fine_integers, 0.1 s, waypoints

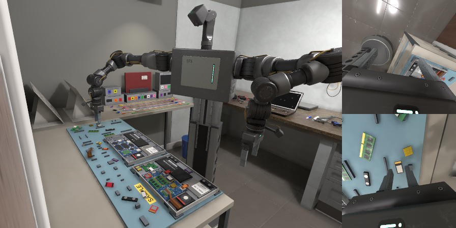R 238 -694 54, 0 1 -100, -29 -96 0, 32. L 397 338 160, 0 0 -100, 97 -26 0, 110. Base. Camera 1182 363 570, -85 -42 -32, -46 89 5
23800,-69353,5445,-31036,4538,10,3223,39720,33779,15958,24890,19101,18,11000,0,0,0

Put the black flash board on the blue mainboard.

23849,-69268,5308,-31168,4351,-21,3223,39709,33730,16005,25005,18965,75,11000,1,-1,2
